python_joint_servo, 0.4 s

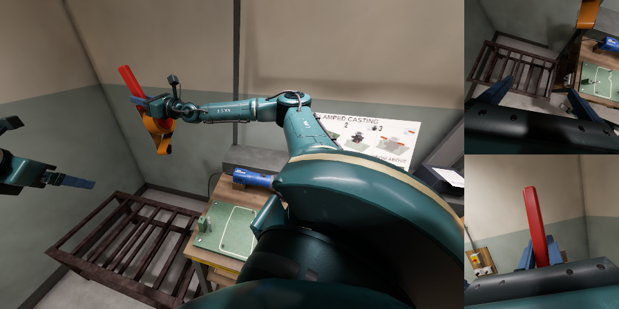R joints 101 65 -106 93 -58 -17 -27, 666 -312 459, 93 33 15, 33 -94 0, 22. L joints 98 16 -90 74 -79 61 -10, 578 -48 330, 24 -50 -83, -91 -41 -2, 110. Torso joints 504. Base. Head -53 35. Camera 82 -70 608, 49 -65 -58, -80 -60 0
right.servo_j([1.756, 1.131, -1.851, 1.627, -1.020, -0.305, -0.479])
right.gripper.move(0.022)
left.servo_j([1.703, 0.285, -1.567, 1.283, -1.383, 1.062, -0.169])
left.gripper.move(0.110)
torso.move(0.504)
base.move(0.000, 0.000, 0.000)
head.move(-0.929, 0.617)

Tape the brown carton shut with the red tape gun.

right.servo_j([1.666, 1.190, -1.775, 1.656, -0.985, -0.663, -0.446])
right.gripper.move(0.000)
left.servo_j([1.703, 0.287, -1.567, 1.285, -1.383, 1.062, -0.169])
head.move(-0.928, 0.618)
